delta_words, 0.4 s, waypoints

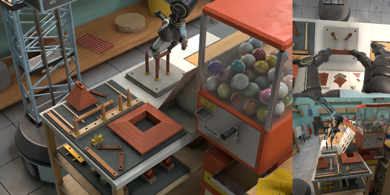R 46 1029 1637, -27 91 31, 75 0 66, 58, tips 0 -40 176, 30 96 176, 0 42 178, -30 97 176. Camera 2041, -1 62 79, 100 2 0

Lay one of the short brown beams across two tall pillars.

R right 0 tipaway 0 open 11t500492500i500529481m500503500r500528481
